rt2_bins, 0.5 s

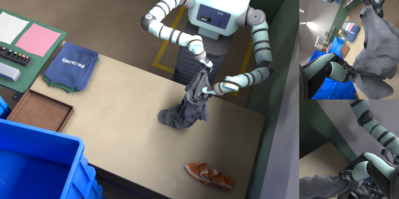R 394 74 1241, 17 0 -99, 7 100 1, 0, tips 13 30 105, 18 41 105, 5 43 106. L 566 127 1240, 26 1 -97, -5 100 0, 0, tips 13 -31 105, 19 -43 106, 2 -45 105. Base. Camera 1418 100 2671, -45 -15 -88, -39 92 5

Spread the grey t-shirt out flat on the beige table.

0 128 128 128 128 128 128 255 128 128 128 128 128 128 128 128 128 128 129 128 128 128 128 255 128 128 128 128 128 128 128 128 128 128 128 128
